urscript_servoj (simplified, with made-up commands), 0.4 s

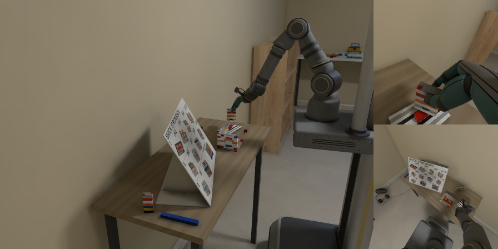R joints 27 27 21 132 57 -38 15, 486 -119 113, 55 10 -83, 19 -98 0, 4, tips 13 27 104, 14 51 105, 6 38 53. Torso joints 570. Base. Camera 224 1447 654, 29 -88 -37, -95 -30 -3
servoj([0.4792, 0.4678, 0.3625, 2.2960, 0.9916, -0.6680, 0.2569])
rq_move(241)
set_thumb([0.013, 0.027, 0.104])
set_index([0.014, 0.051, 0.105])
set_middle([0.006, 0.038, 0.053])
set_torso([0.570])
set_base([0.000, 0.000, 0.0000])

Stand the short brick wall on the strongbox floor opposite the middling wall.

servoj([0.1477, 0.5638, 0.5296, 2.2619, 1.5841, -1.0767, 0.3262])
rq_move(255)
set_thumb([0.013, 0.036, 0.102])
set_index([0.015, 0.041, 0.102])
set_middle([0.006, 0.038, 0.052])
set_base([0.000, 0.000, 0.0001])
